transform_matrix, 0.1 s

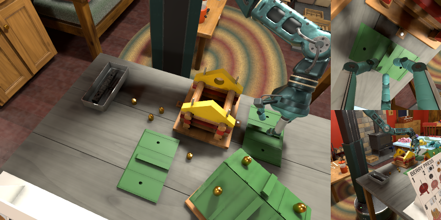R 530 214 56, 0 0 -100, -89 46 0, 41, tips 0 -29 153, 25 14 153, -25 15 153. Base. Camera 818 -150 590, -56 8 -82, 10 99 2
matrix: -0.465 -0.885 -0.001 0.530 -0.885 0.465 0.003 0.214 -0.002 0.002 -1.000 0.056; gripper: 0.041; thumb: 0.000 -0.029 0.153; index: 0.025 0.014 0.153; middle: -0.025 0.015 0.153
base: 0.000 0.000 0.000

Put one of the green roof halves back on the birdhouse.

matrix: -0.465 -0.885 0.000 0.530 -0.885 0.465 0.004 0.214 -0.003 0.002 -1.000 0.034; thumb: 0.000 -0.028 0.152
